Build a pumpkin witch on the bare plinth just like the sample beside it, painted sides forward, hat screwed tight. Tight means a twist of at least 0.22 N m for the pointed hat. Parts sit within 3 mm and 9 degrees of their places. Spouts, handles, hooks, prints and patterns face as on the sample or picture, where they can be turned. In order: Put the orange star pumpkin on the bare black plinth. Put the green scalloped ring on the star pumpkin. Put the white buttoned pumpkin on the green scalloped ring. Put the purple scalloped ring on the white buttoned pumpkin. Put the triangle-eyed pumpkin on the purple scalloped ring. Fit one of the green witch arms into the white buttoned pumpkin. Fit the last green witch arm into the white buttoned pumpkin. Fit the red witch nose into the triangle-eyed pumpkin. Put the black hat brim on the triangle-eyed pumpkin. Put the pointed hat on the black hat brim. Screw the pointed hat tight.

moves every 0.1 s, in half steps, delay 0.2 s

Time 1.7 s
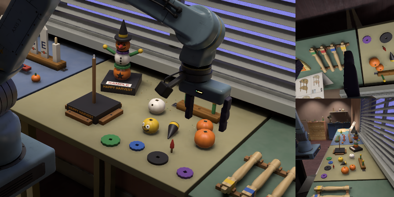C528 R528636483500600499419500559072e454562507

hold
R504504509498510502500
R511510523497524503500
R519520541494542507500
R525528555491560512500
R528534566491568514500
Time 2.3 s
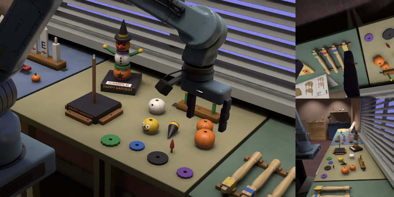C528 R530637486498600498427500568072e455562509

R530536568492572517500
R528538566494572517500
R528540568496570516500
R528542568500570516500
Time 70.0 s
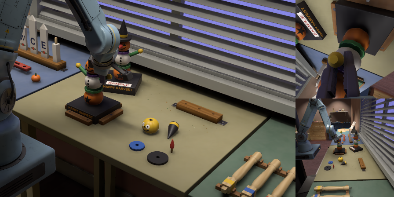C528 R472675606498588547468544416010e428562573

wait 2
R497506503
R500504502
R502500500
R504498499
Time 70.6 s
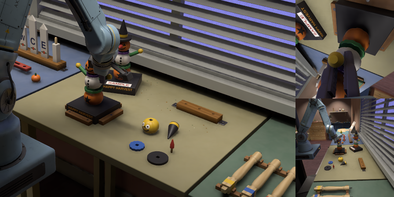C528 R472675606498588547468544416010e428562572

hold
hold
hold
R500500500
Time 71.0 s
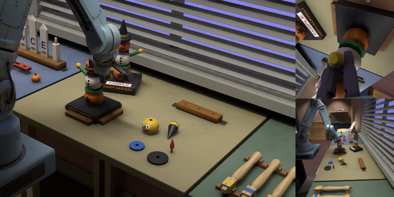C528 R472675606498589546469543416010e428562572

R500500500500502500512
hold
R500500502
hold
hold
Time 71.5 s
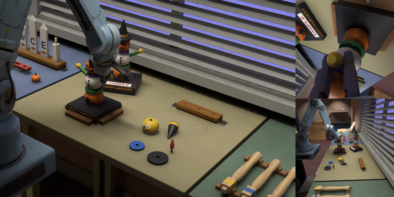C528 R472675606498589546468543416023e428562572

hold
R500492492
R500482482500498500500
R512468464497492493500
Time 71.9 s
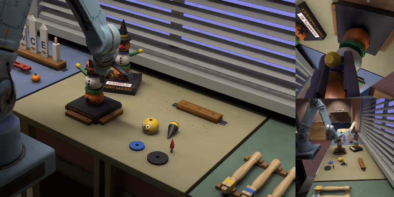C528 R472675606498589546468543416023e428562573

R528462451493482486500
R548474441490468473500
R568492437488454462500
R575504439491450459500
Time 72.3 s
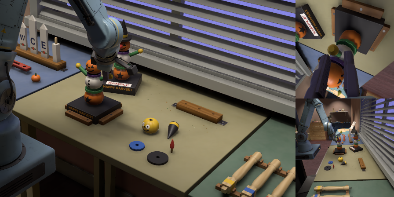C528 R476668598501590543480543412023e427558565

R575506441493450459516
R570508446497454460500
R564510453502458464500
R559510458503462468500
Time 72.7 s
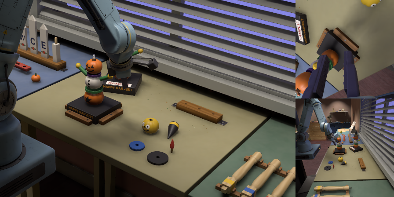C528 R492668584513591540525536410030e433558561

R556510461505462468500
R554512463507462469500
R554514463509462469500
R558516462513460468500
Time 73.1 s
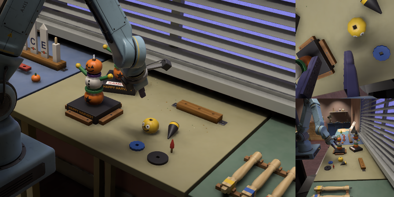C528 R504671575521585548558529424039e444560556

R560520460515458469500
R563526457520454468500
R564534455526450465500
R562544454530448466500
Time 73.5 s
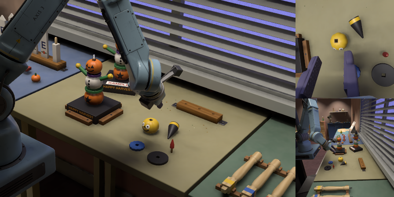C528 R517675567523574563583519448039e460567550

R557550458531448470500
R542544467528456478500
R530538474524466483500
R515522489515482489500
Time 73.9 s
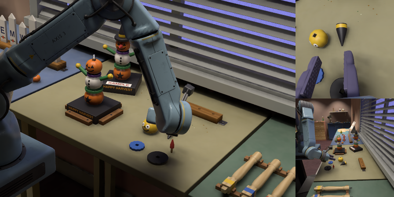C528 R529684558509554584599506485039e483584534

R505508497505494497500
hold
R500500500500500500500
hold
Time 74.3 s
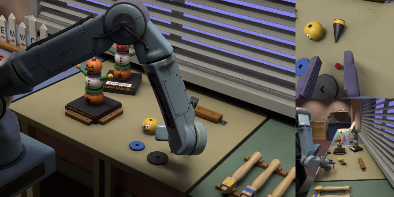C528 R532688555502546589600500498039e491595524

hold
R496506501
R489512502
R485526501
R484536500500500500484
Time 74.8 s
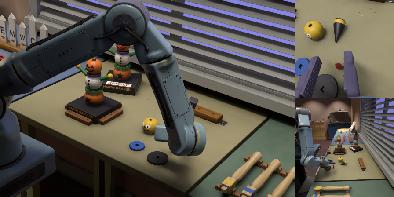C528 R531689555502546589600500498039e491595524

R487544501
R494544501500500500483
R496532499
R496516499
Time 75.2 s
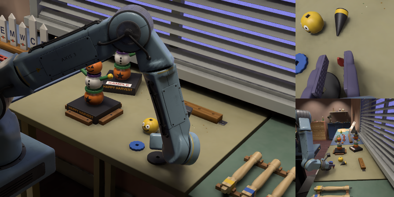C528 R529697556502545589600500498021e494599524

hold
hold
R500500500500500500480
hold
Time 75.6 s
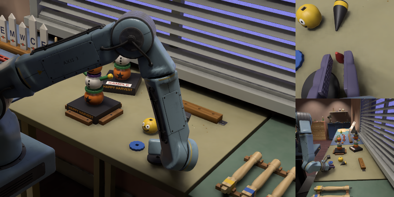C528 R528700556502545589600500498020e495603523

hold
hold
hold
hold
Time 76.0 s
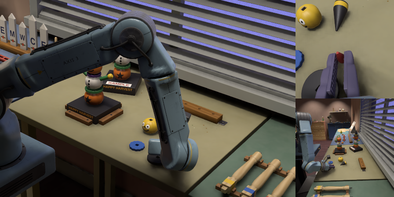C528 R528700556502545589600500498011e495603523

R491480504498496498500
R479460510496488491500
R456450521489472475500
R438450531484458462500
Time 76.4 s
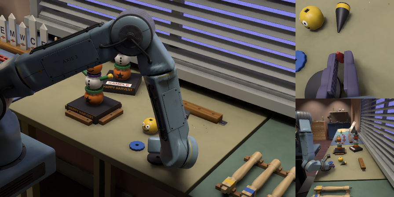C528 R527697556501546589600498500010e495601523

R424452538484450453500
R420456537488448452500
R420460537492448453500
R419460539497448450500
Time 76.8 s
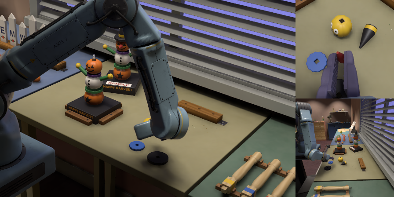C528 R511686564488558581588468536010e482583530

R419460539503450451500
R419460541507450452500
R418462543511450451500
R420462545517450453500
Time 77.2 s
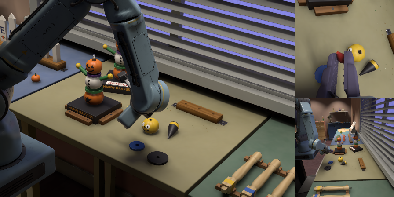C528 R496678571481563576557444561010e473573532

R422462546520450455500
R421462548524448458500
R423462552529448462500
R426464553533452464500e482488498
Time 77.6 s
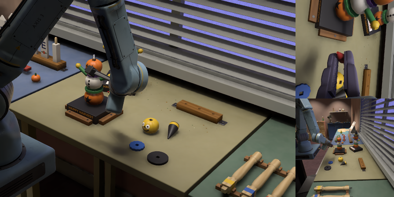C528 R478670581474561575509424564010e461565533

R442470546529460472500e490494498
R460478534521470480500e496498501
R479488520512484491500
hold
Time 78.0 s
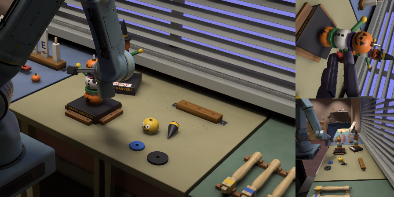C528 R464663592462552577470415543010e457562533

hold
hold
R492500506
R484498515
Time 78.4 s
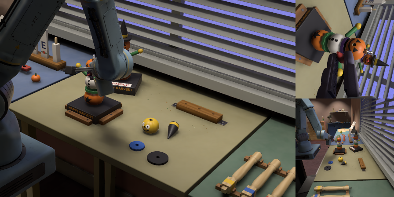C528 R463662593460550577467414539010e457562533

R472498522
R467498527
R471500526
R480500524
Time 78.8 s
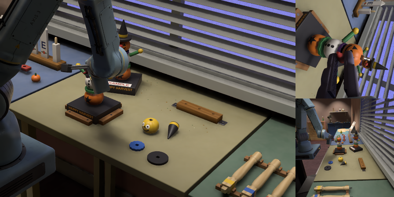C528 R458662597460550577467414539011e455561535

R492500519
R501502513
R508502510
R508502512
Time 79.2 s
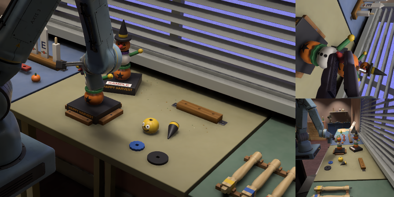C528 R455662602461550577467414539011e454561538

R505502513
R507504514
R509504512
R509504512
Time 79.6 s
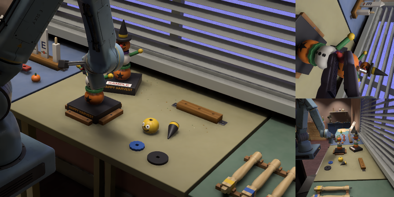C528 R456662604460550577467414539011e455562539

R508506510
R505506507
hold
R503504505
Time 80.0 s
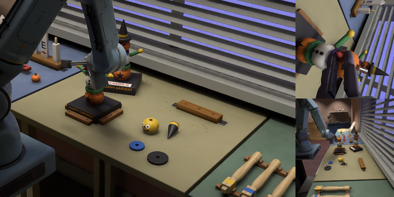C528 R458663606460550577467414539010e457563541

hold
hold
R500502500
R497498495
R497498495
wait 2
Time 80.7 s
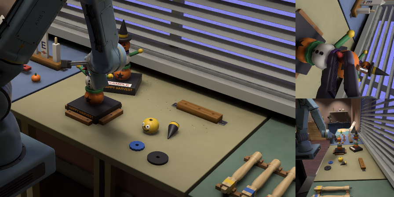C528 R458663606461550577467414539011e456563541

R502502502
R503506505
R506508508
R506510510
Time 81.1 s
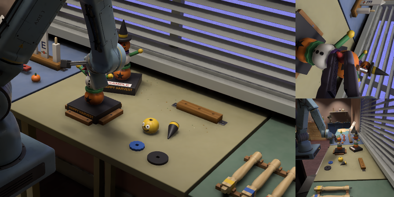C528 R458663606461550577467414539011e457563541

R506510510
hold
hold
R503506505
R500504500
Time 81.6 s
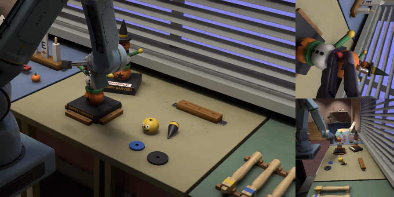C528 R458663606460549577467414538010e458563541

R498502498
R498498498
R497498497
hold
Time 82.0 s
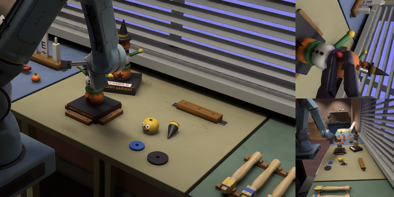C528 R458663606460550577467414539010e457563541

hold
R500500498
hold
hold
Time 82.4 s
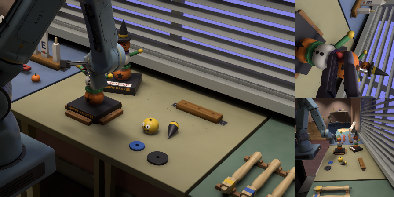C528 R457663606461550577467414539011e456563541

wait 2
R498500498
hold
R498500498
hold
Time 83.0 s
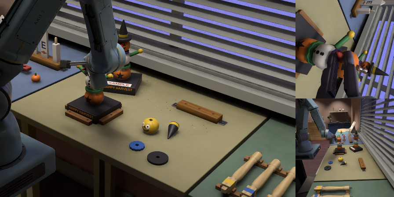C528 R457663606461550577467414539011e456563540

hold
hold
R500500502
R502500502
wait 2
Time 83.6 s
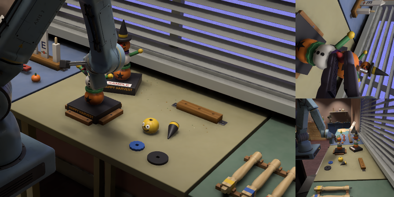C528 R457663606461550577467414539011e456562540

hold
R502500502
R503500505
hold
hold
